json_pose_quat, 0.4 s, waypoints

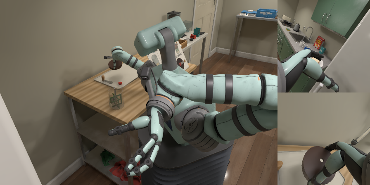R 106 -765 138, 8 -34 -94, -39 -87 28, 81, tips 13 -16 101, 18 93 103, 3 92 105. L 392 364 470, 96 4 -27, 5 -100 5, 81, tips 13 10 103, 18 -89 104, 3 -89 105. Base. Camera 456 650 779, -30 -80 -53, -93 37 -4
{"right": {"position": [0.106, -0.765, 0.138], "rotation": [0.161, 0.966, -0.191, 0.071], "gripper": 0.081, "thumb": [0.013, -0.016, 0.101], "index": [0.018, 0.093, 0.103], "middle": [0.003, 0.092, 0.105]}, "left": {"position": [0.392, 0.364, 0.470], "rotation": [0.003, 0.796, 0.035, 0.604], "gripper": 0.081, "thumb": [0.013, 0.010, 0.103], "index": [0.018, -0.089, 0.104], "middle": [0.003, -0.089, 0.105]}, "base": [0.000, 0.000, 0.000]}

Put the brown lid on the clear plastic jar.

{"right": {"position": [0.149, -0.696, 0.156], "rotation": [0.136, 0.983, 0.126, 0.018], "thumb": [0.013, -0.006, 0.103], "index": [0.017, 0.083, 0.106], "middle": [0.004, 0.085, 0.106]}, "left": {"rotation": [0.004, 0.796, 0.035, 0.604]}}
